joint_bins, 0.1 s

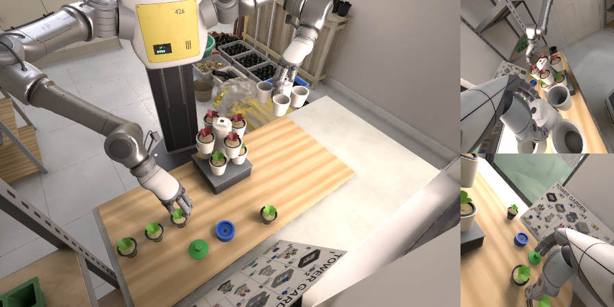R joints 88 58 -105 103 61 -29 50, 713 -165 151, -1 0 -100, 83 55 -1, 74, tips 11 5 134, 25 96 136, 7 96 136, -11 43 71. L joints 61 98 -48 134 109 -52 -6, 493 296 317, 0 1 -100, -54 84 1, 55, tips 12 -13 134, 26 -84 135, 7 -85 135, -11 -47 60. Torso joints 699. Camera 1094 -166 795, -59 27 -76, 38 92 3

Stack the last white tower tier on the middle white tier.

124 126 128 126 123 130 131 184 128 128 128 128 128 128 128 128 128 128 128 128 136 117 129 128 122 120 143 100 128 128 128 128 128 128 128 128 128 128 128 128 128
